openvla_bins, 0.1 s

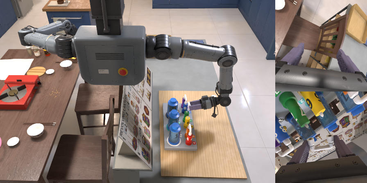R 337 92 1593, -96 19 19, -13 28 -95, 69. L -408 -362 1937, 27 29 92, 91 -38 -14, 94. Base. Camera 1304, -2 -76 -65

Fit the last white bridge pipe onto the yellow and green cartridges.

126 131 126 150 119 135 177 128 128 128 128 128 128 255 128 128 128
